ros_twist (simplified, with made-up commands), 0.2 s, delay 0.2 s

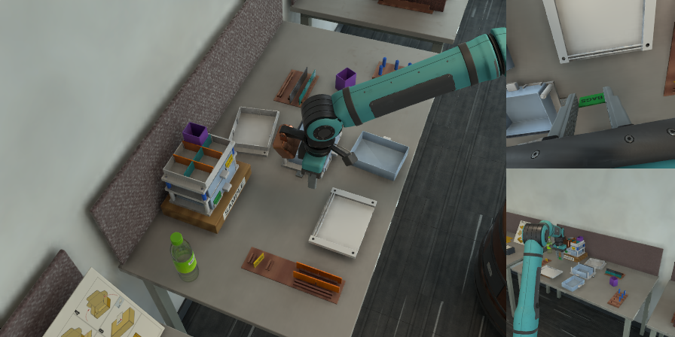R 624 613 768, 5 2 -100, -41 91 0, 37. Camera 94 1246 1860, 48 -39 -78, -70 -71 -8

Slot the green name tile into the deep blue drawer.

twist: {linear: {x: 0.071, y: -0.205, z: -0.062}, angular: {x: -0.02, y: 0.00, z: -0.11}}
gripper: {position: 0.033}
